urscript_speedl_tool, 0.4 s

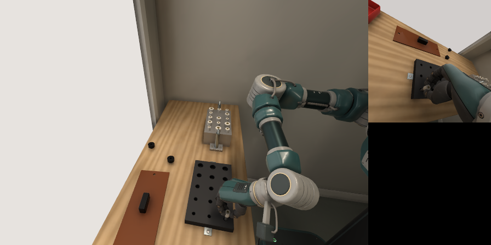R 123 517 259, 0 100 1, -81 -1 59, 7, tips 15 35 124, 24 57 126, 6 56 125, -10 40 58, -21 40 52. Base. Camera 1439, -1 59 81, 100 1 0

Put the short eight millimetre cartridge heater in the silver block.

speedl(in_tool([-0.107, 0.063, -0.131, 0.00, 0.01, 0.11]), a=5)
rq_move(255)
set_thumb([0.000, 0.000, 0.000])
set_index([0.000, 0.000, 0.000])
set_middle([0.000, 0.000, 0.000])
set_ring([0.000, 0.002, -0.002])
set_little([-0.001, 0.001, -0.003])
set_base([0.000, 0.000, 0.000])
